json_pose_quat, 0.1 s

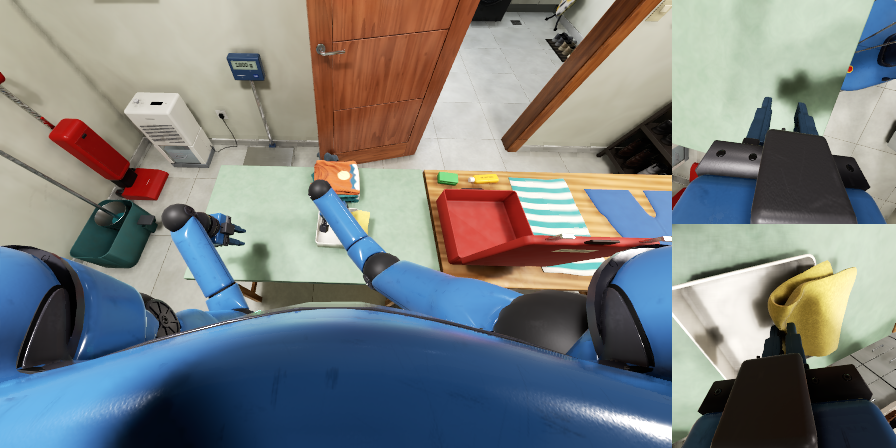R 505 -27 890, -2 -34 -94, -7 -94 35, 10. L 409 334 971, 17 -31 -94, -99 -3 -17, 34. Base. Head 0 63. Camera 93 0 1692, 45 0 -89, 0 -100 0
{"right": {"position": [0.505, -0.027, 0.890], "rotation": [0.175, 0.984, -0.037, -0.006], "gripper": 0.010}, "left": {"position": [0.409, 0.334, 0.971], "rotation": [0.051, 0.696, -0.696, 0.172], "gripper": 0.034}, "base": [0.000, 0.000, 0.000], "head": [-0.001, 1.101]}

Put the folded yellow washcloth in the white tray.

{"right": {"position": [0.506, -0.016, 0.882], "rotation": [0.162, 0.986, -0.036, -0.007], "gripper": 0.006}, "left": {"position": [0.408, 0.334, 0.971]}, "head": [0.000, 1.101]}
